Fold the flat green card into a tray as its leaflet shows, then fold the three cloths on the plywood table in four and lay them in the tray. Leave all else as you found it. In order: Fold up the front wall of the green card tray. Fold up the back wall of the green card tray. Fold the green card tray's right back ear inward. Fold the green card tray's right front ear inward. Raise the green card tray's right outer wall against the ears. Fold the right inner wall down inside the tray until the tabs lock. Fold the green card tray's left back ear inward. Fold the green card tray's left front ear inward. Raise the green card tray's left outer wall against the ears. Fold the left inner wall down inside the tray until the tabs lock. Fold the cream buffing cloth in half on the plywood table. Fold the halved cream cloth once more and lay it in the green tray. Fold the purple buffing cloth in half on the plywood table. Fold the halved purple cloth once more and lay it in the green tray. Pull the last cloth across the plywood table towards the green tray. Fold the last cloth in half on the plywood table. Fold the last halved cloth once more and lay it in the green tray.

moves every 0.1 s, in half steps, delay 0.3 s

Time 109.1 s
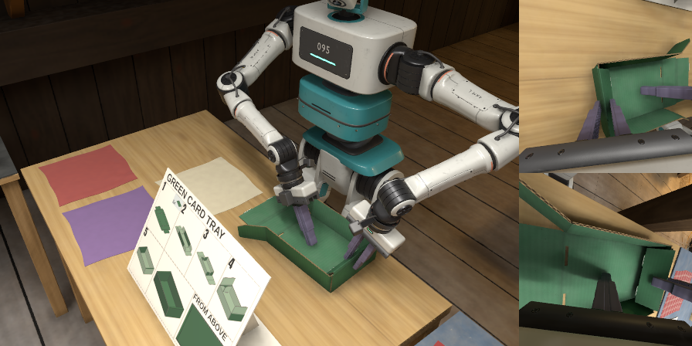C536 R535730478531587461556450434000e479658569 L557720452481595522438470573022e637629459

L501506497497500495506
L501510497489500490500
L501516497483500485500
L502520496481500481500
L503520493479500482500
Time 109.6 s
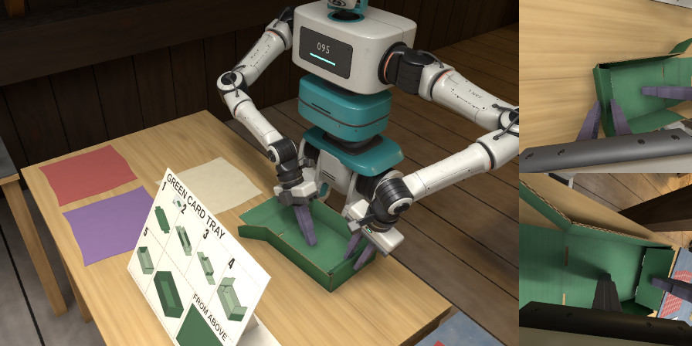C536 R535730478531586461556450434000e479658569 L557720452485597518437476574032e635629458

L506522491480500484500
L508524490484500486500
L508522490
L510516489497498495500
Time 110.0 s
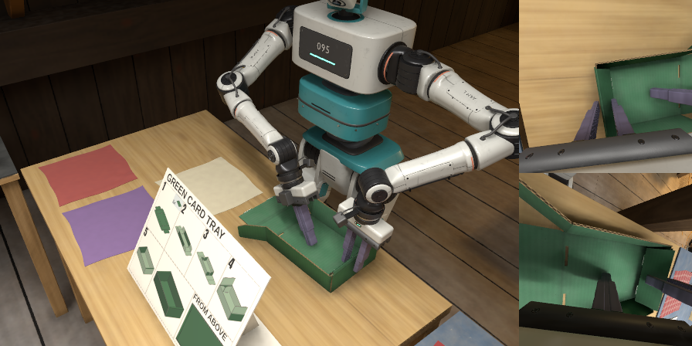C536 R535730478532586461556450434000e479658569 L557723452497600503435496576029e629629456

hold
hold
L506510491
hold
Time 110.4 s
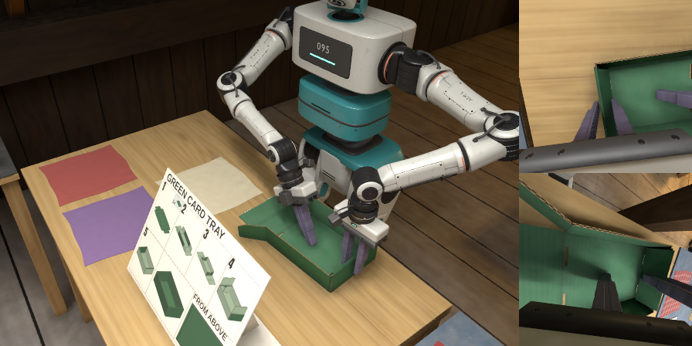C536 R535730478532586461556450434000e479658569 L557725452499600501435499576029e627630455

L506508494499500498494
L506508494
L506508494499500498494
hold
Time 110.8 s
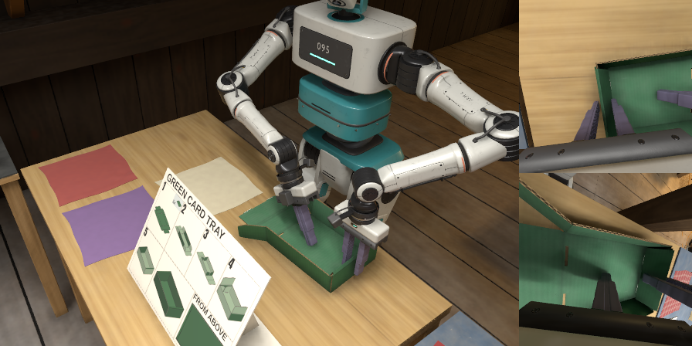C536 R535730478531586461556450434000e479658569 L557725452499600501435499576029e627630455

hold
L506506491499500498494
hold
L506504491498498497494
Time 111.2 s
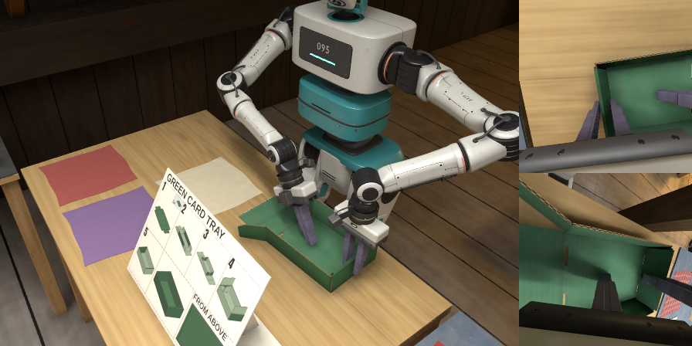C536 R535730478532586461556450434000e479658569 L557725452499600501435499576024e627630455

hold
hold
R504532507 L505504492499500498494
L505504492499500498494
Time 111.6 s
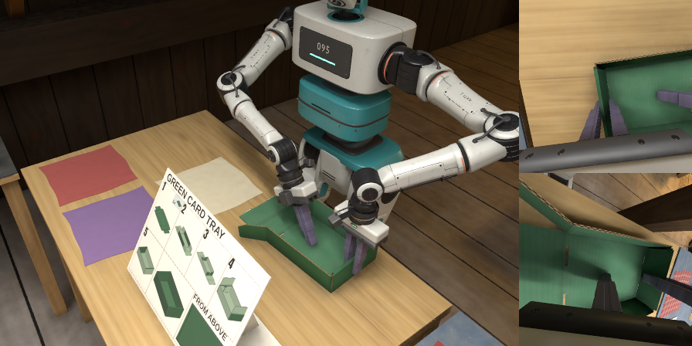C536 R535730478532586461556450434000e479658569 L557726452500600500435499576017e627630455

hold
hold
L504502495502500499494
hold
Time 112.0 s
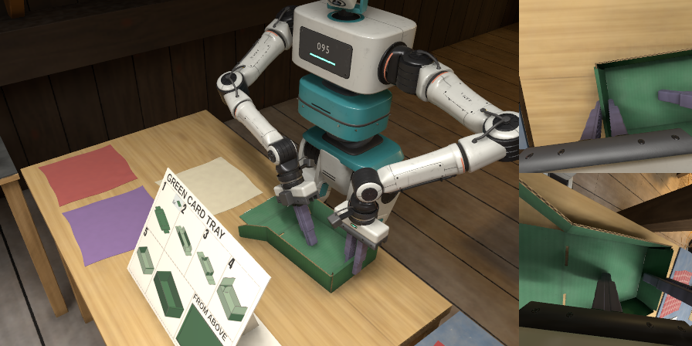C536 R535730478532586461556450434000e479658569 L558726451500600500435500576015e627630455

hold
hold
L502502496499500498496
hold
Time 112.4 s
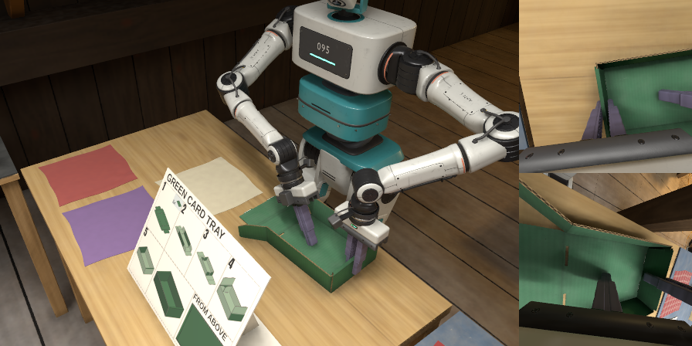C536 R535730478532586461556450434000e479658569 L558726451500600500435500576012e627630455

L502502496500500500504
hold
L501502497500500500504
hold
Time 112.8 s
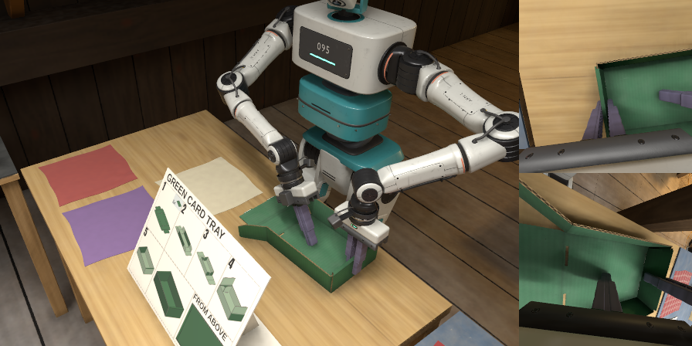C536 R535730478532586461556450434000e479658569 L558726451500600500435500576011e627630455

hold
L501502497502500499504
hold
L499502498500500500504
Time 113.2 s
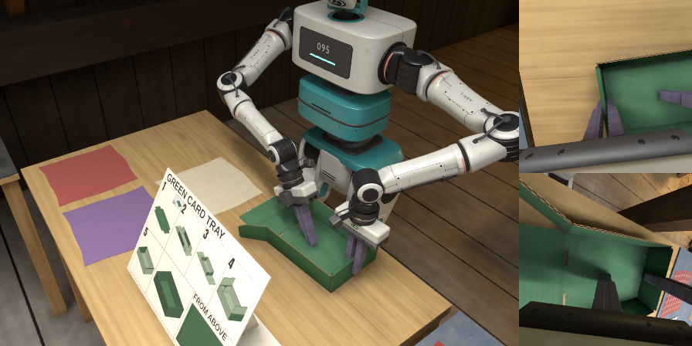C536 R535730478532586461556450434000e479658569 L558726451500600500435500576009e627630455

hold
hold
hold
L499502498500500500490
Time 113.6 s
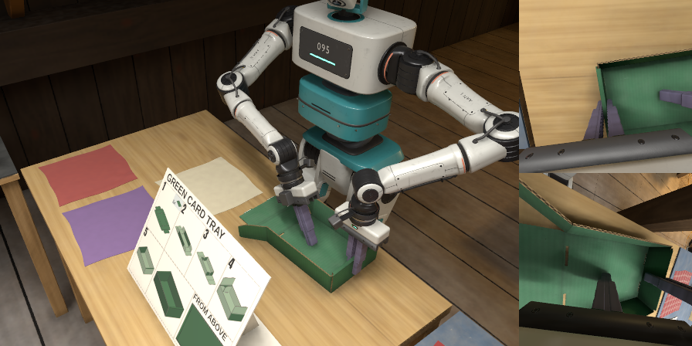C536 R535730478532586461556450434000e479658569 L558726451500600500435500576009e627630455

hold
hold
hold
hold
hold
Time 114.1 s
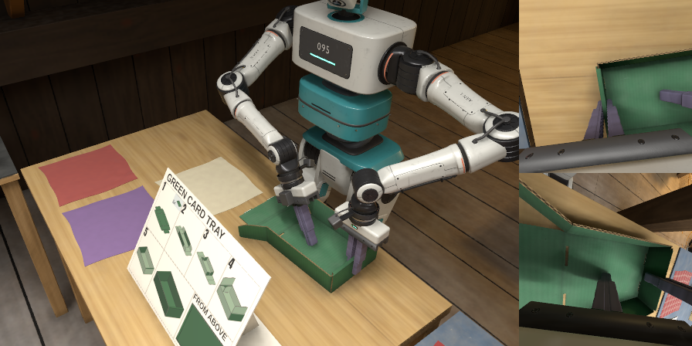C536 R535730478532586461556450434000e479658569 L558726451500600500435500576008e627630455

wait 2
L500504500
L500508500
L500510500
L500512500
L500514500
L500516500
hold
L500518500
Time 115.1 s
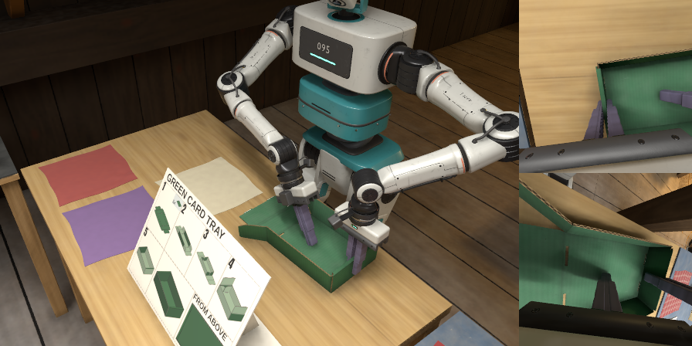C536 R535730478532586461556450434000e479658569 L558726451500600500435500576008e627630455

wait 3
L500520500
L500522500
L500524500
L500526500
L500528500
L500530500
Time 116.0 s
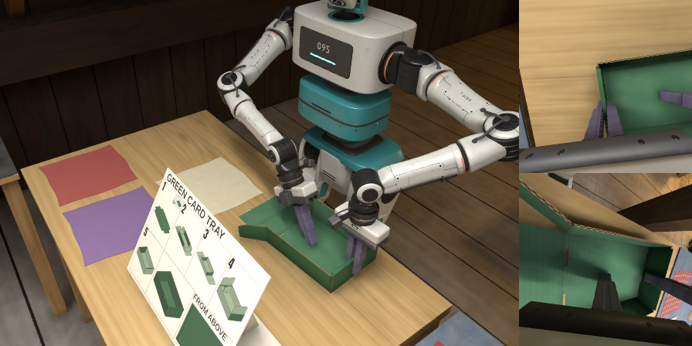C536 R535730478531586461556450434000e479658569 L558726451500600500435500576008e627630455

L500530500
L500530500
hold
hold
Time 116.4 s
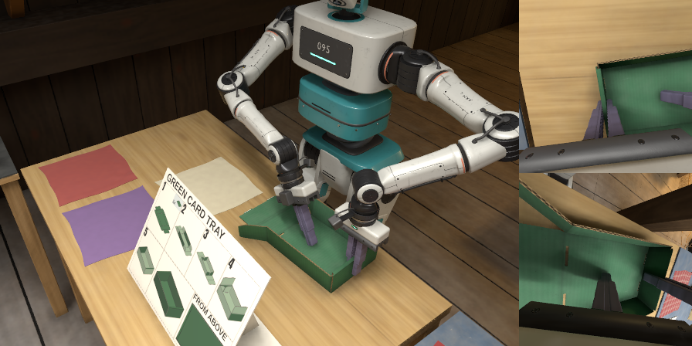C536 R535730478531586460556450434000e479658569 L558727451500600500435500576009e627630455

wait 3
R503520505503498501500 L501522502
R504504502500498500500 L501516502
R503480498496496498500 L501510502
R506458494491496496500 L500506500
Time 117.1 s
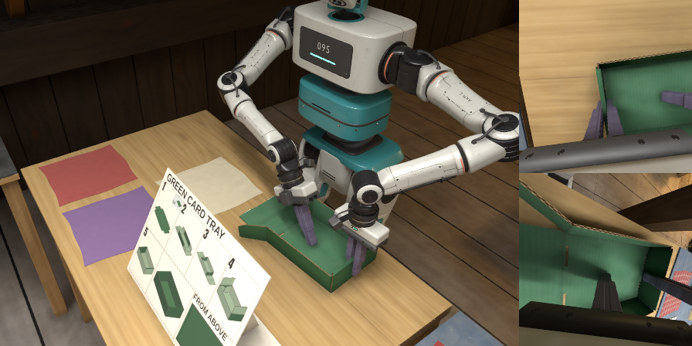C536 R535730478531586460556449434000e479658569 L558727451500600499435500576008e627630455

R512450490481496500500 L497506499
R519458488475496506500 L492506498
R523462488471496507500 L485506495
R527462490468496506500 L482506495
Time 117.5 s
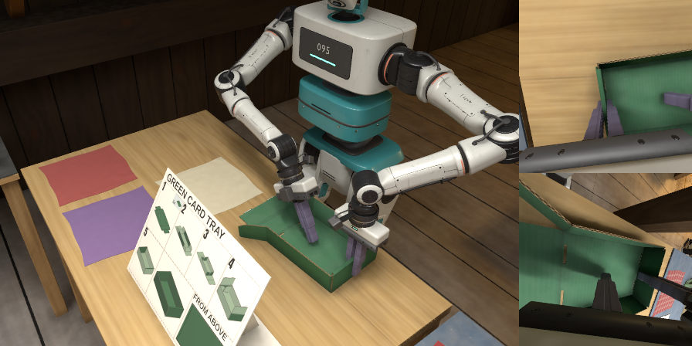C536 R536723477533583456557445439000e476656571 L558727451500600500435500576008e627630455

R530464491468498506500 L480506494
R530464488469498508500 L475506494
R531468482471496507500 L474506493
R533474477475496506500 L474506493e469496491
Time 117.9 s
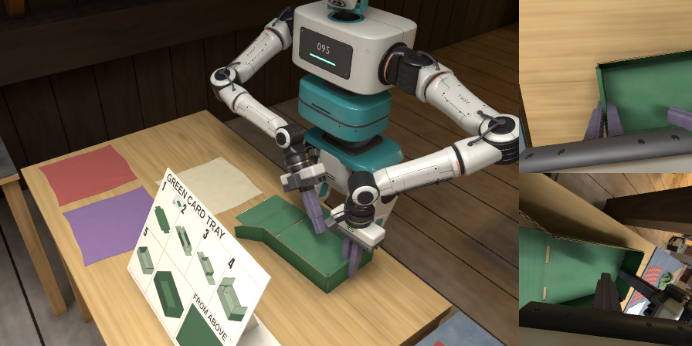C536 R542715475531573439561436454000e474658574 L554727450500600500435500576008e623631453

R538488467483496503500 L479506492
R540500458489496502500 L484506494
R540506455494498502500 L490506495
R539506457494498502500 L493506497
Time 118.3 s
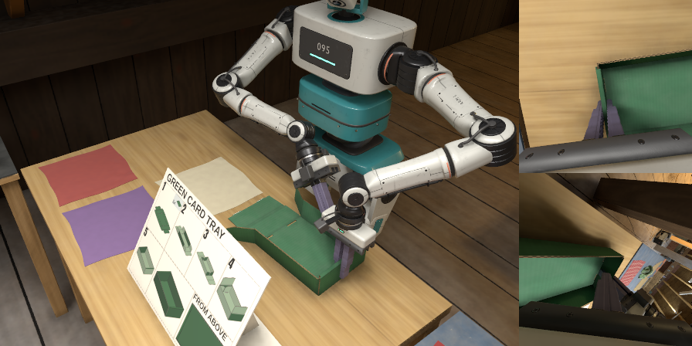C536 R549708471529561426566431469000e478662573 L549727448500600500435500576008e617630452

R531508464
R521506473498498501500
R510502486498498501500
hold
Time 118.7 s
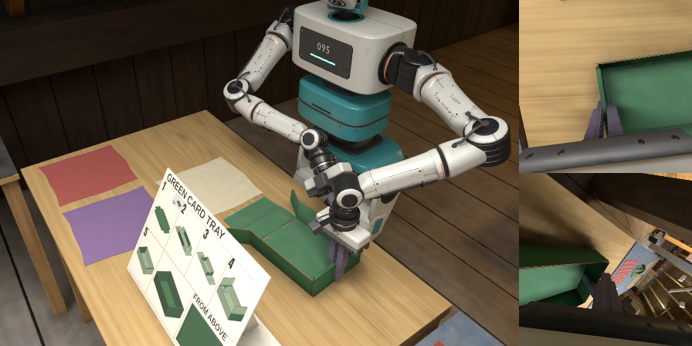C536 R558709461530558424567431474000e487664567 L547727448500600500435500576008e616630451

hold
hold
hold
hold
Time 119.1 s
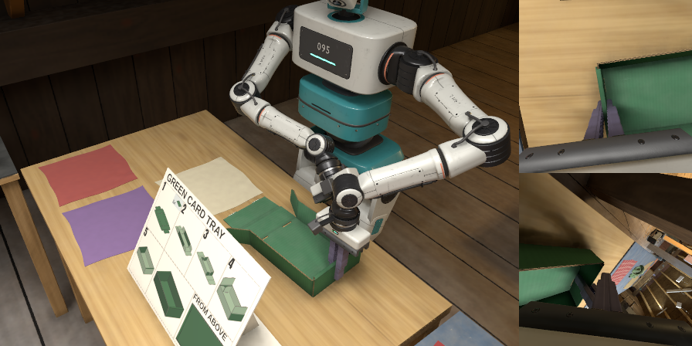C536 R560709459530557424568431475000e489663565 L546727448500600500435500576008e616630451

R499504498
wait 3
R500504496497500499500 L500506500502500499504
R500506493494500499500
R500508496
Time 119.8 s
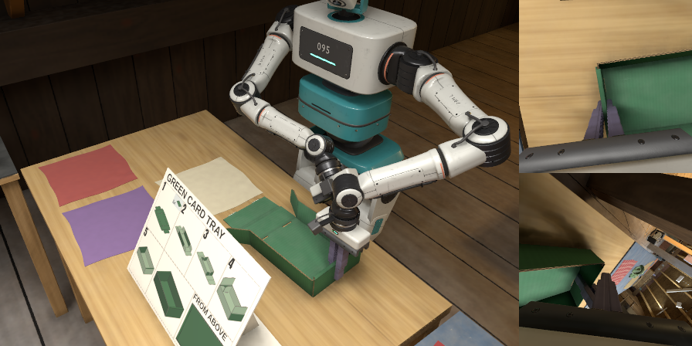C536 R560710459530557424568431475000e489664565 L546727448500600500435500576008e616630451

R500508500
R500508500
R499508498
R497510499
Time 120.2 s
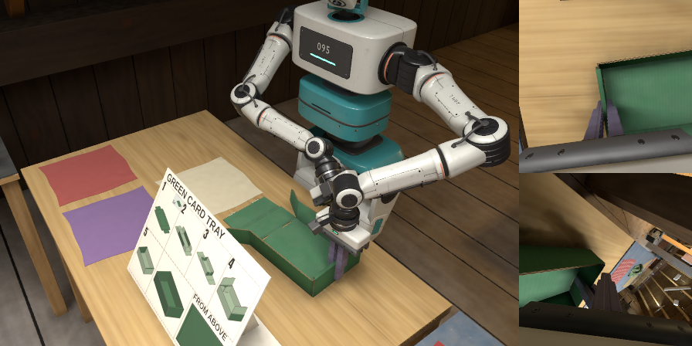C536 R560711458531555422567430477000e489666566 L546727448500600500435500576008e615630451

R498514501
R498516501
R498518501
hold
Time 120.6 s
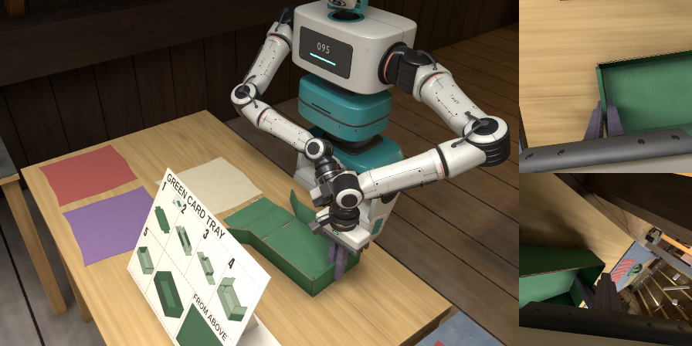C536 R560711458531554422567429477000e490666567 L546727448500600500435500576008e615630451

hold
hold
hold
hold
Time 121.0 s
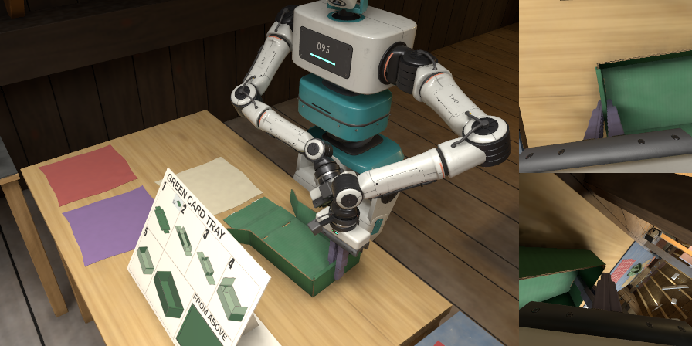C536 R560711458531554422567429478000e490667567 L546727448500600500435500576008e615630451

R498520501
R498522501
R497524502
R497528502
R497530502
R497534502
hold
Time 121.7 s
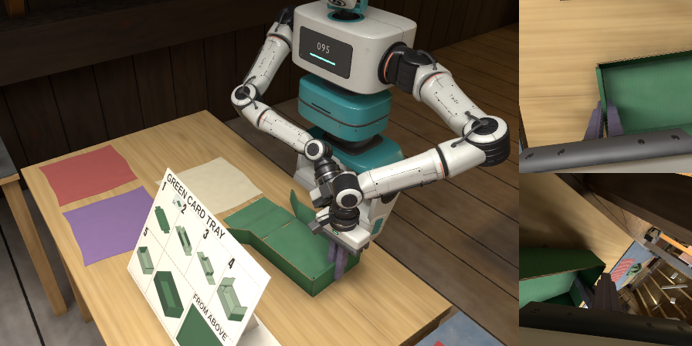C536 R560711458531553421567429479000e490667567 L546727448500600500435500576008e615630451

hold
hold
hold
hold
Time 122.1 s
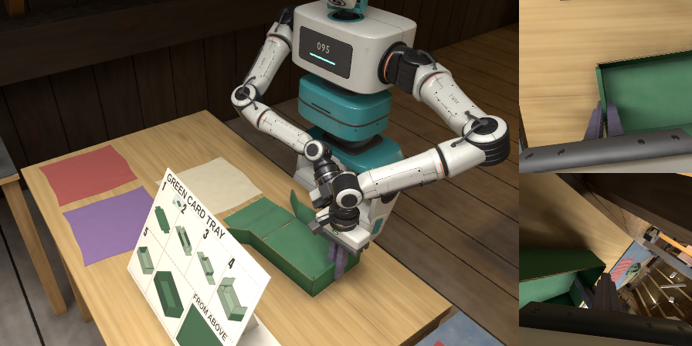C536 R560711458532552421566428479000e490668568 L546727448500600500435500576008e615630451

R497534502
R497536502
R497538502
R497540502 L500508500
R497542502
R497544502
R497544502 L500510500
R497546502
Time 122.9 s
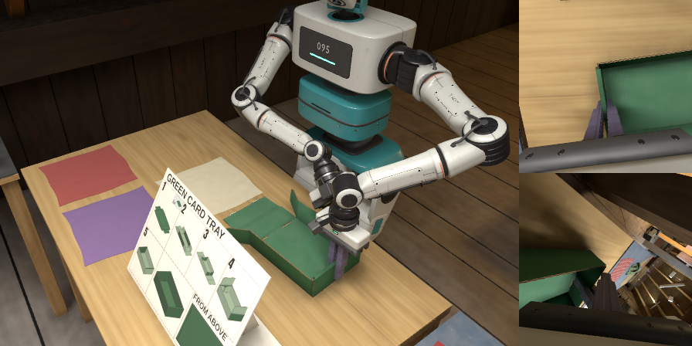C536 R560712458532552420566428480000e490668568 L546727448500600500435500576009e615630451

R497548502
hold
hold
hold
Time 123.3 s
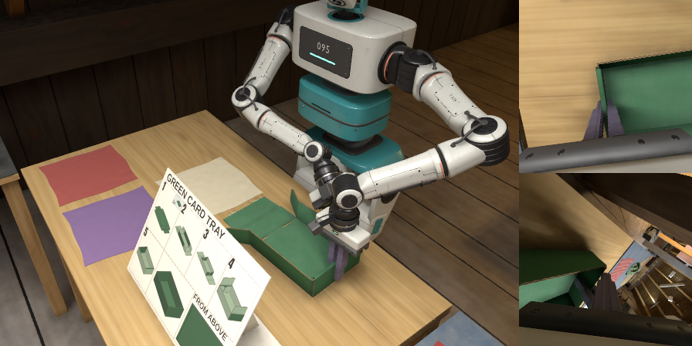C536 R560712458532551420566428480000e490669568 L546727448500600500435500576009e615630451

hold
hold
L500508500
L500508500502500499504
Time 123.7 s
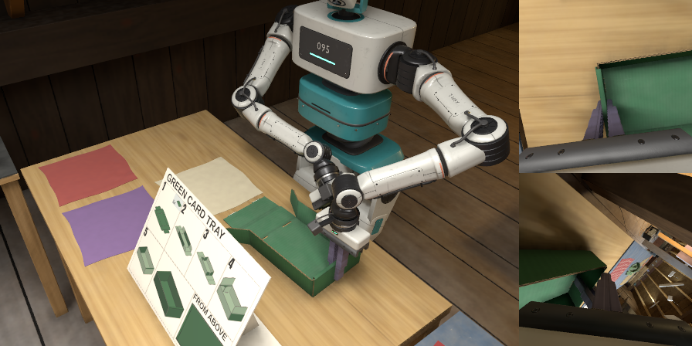C536 R560712458532551420566428480000e490669568 L546727448500600500435500576009e615630451

hold
R497546502
hold
hold
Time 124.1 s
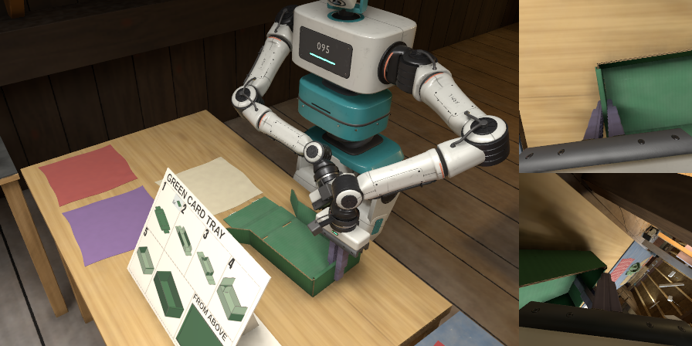C536 R560712458532551420566428480000e490669568 L546727448500600500435500576009e615630451

hold
hold
L501504497500500500500
hold
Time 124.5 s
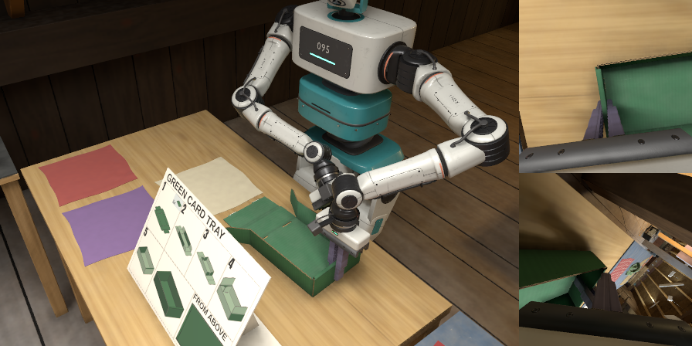C536 R560712458532551420566428480000e490669568 L546727448500600500435500576009e615630451

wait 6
R498530501506500501500 L501504497500500500517
R500514500500500500500 L501506497
R498494501
R495478508506500501500
R483468525513496506500 L501504497
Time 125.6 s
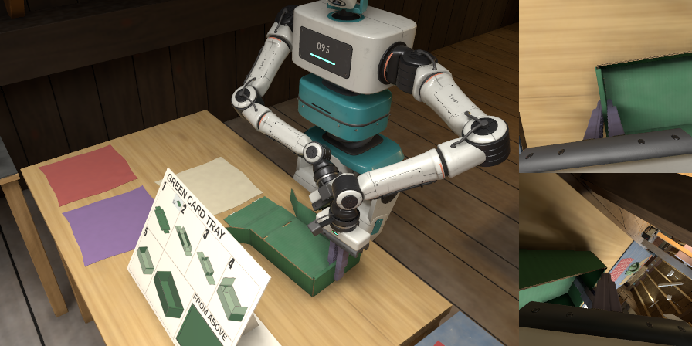C536 R560712458532549419565427482000e490670569 L546728448500600500435500576009e615631451

R468470546521494508500
R456476566528494511500
R453484572531492511500
R457492574531492511500 L500492500
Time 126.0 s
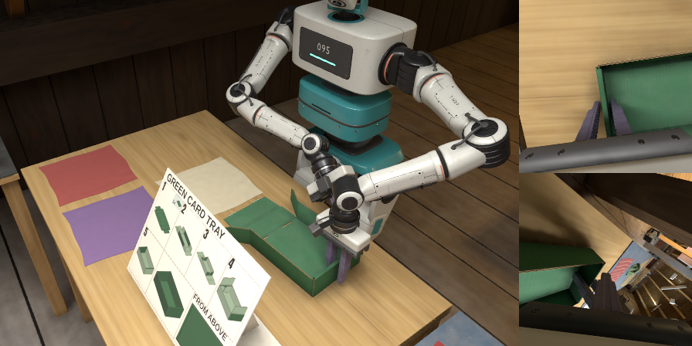C536 R555706465532560426569432475000e483661568 L546728447500600500435500576026e615631451

R463500576531492511500 L500480500
R469506574533492507500 L500464500
R472510575535492506500 L502452499
R475512577535492506500 L500444500
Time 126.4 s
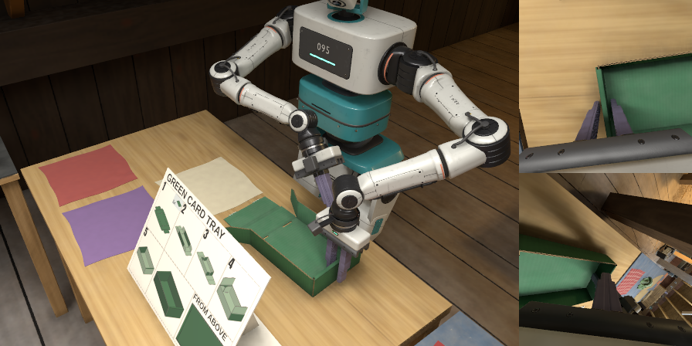C536 R547704479530575441575443466000e472646570 L546726447500600500435500576026e616630452

R474512578535492506500 L498446501502500499500
R475510580535492506500 L494458509506500501500
R474510578535492506500 L486472519510500508500
R472510579535492506500 L476488529516500514500
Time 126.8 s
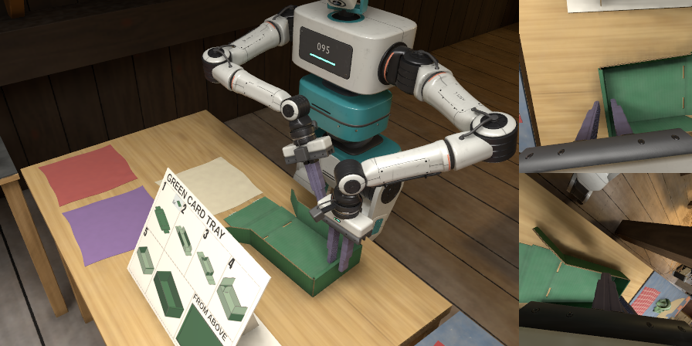C536 R541706496529588463580457458000e468638573 L546714447500600500435500576026e619627452

R475510577535492506500 L467502537520500516500
R479508563529494505500 L463514542521500518500
R483506544521496503500 L464520540518500517500
R491504523 L480514524512500511500
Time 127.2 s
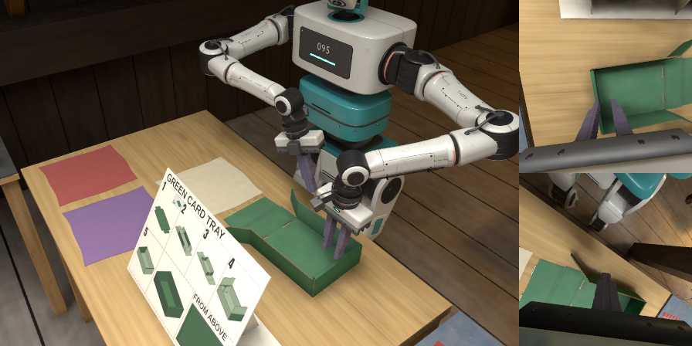C536 R535708513526596488584472454000e466634574 L541711453491599511435486575026e620627452

L494506509
R501500502
hold
hold
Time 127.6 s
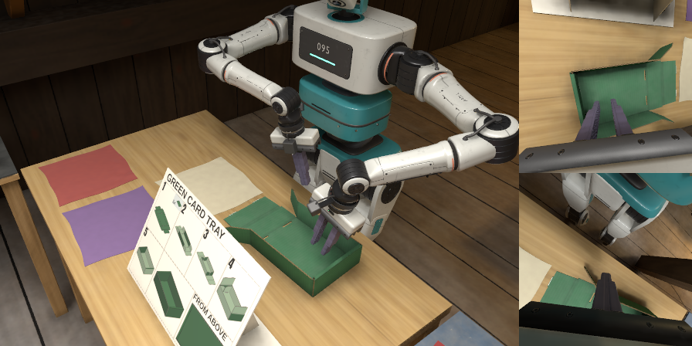C536 R533708519525597498585477453000e465634575 L537713459483597520437474573026e620629453

hold
L501500502
L502500503
hold
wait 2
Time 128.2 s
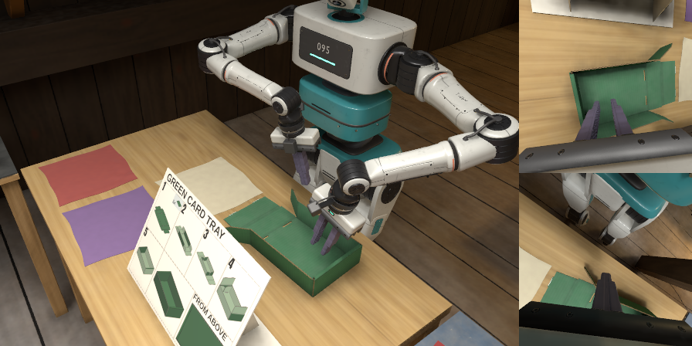C536 R533708519525597498585477453000e465634575 L537713459483597520437474573026e620629453

R500508500 L494506509504500502474
R500516500 L486514516508500505500
R500524500 L478522526511500510500
R500528500 L473526532513500513500e492508498
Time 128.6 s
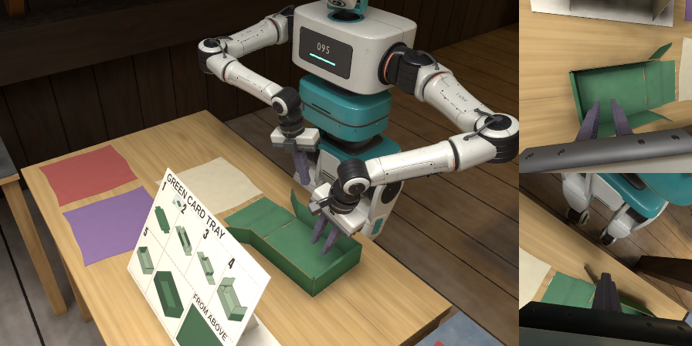C536 R533709519525597498585477453000e465634575 L536714460482596521437473573026e620629453

R502530499 L472530534516500514500e489508498
R502530499 L473530532515498512500
R500530500 L480536524512498511500
R500528500 L485542517509500511500
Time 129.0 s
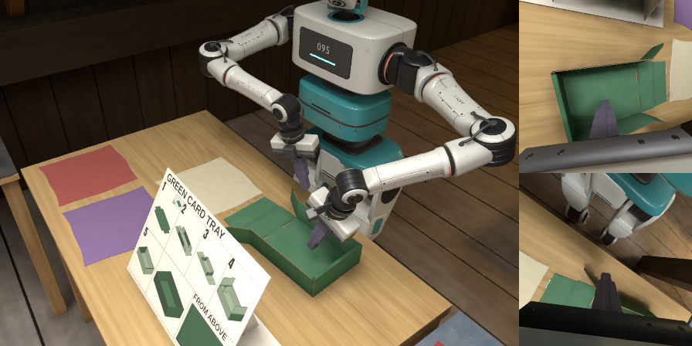C536 R533715519525597498585477453000e466637575 L531719466475592530440461570000e618631452

R500524500 L490536511507500507500
R500518500 L494526506505500504500
L498514504
R500502500
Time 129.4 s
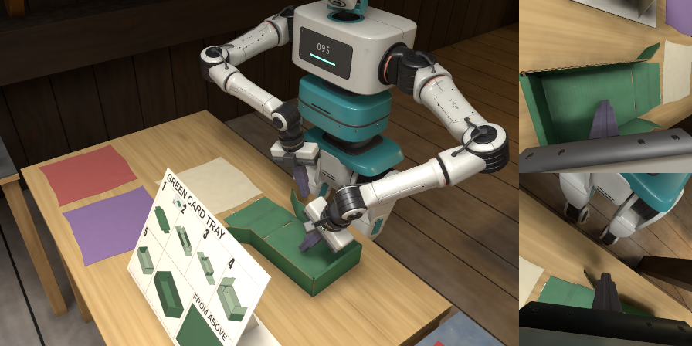C536 R533721519525597498585477453000e466641575 L527728471468587537443451566000e616635452

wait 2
L499506503
L499512503
L501516502
L501520502
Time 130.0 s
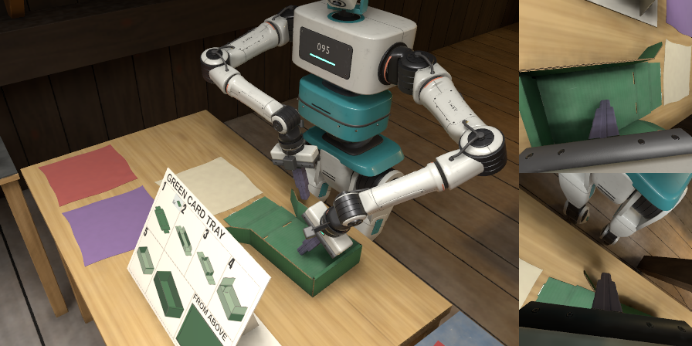C536 R533722519525597498585477453000e467641575 L527729471467587538443450566000e615636452

L501520502
L501522502
hold
L501522502
